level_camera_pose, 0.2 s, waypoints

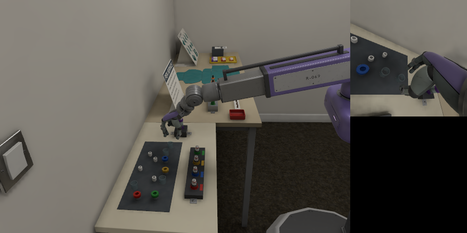R -53 601 994, 0 100 0, -85 0 52, 43, tips 15 17 122, 24 75 123, 6 75 123, -9 32 78, -18 32 70. Base. Camera 671, -3 46 89, 100 6 0
R487650499500600500415500552043t500500500i500500500m500500500r500500500l500500500 B500500500

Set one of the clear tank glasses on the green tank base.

R485655500500600500415500552041t500502500i500499500m501500500r500499500l500500501
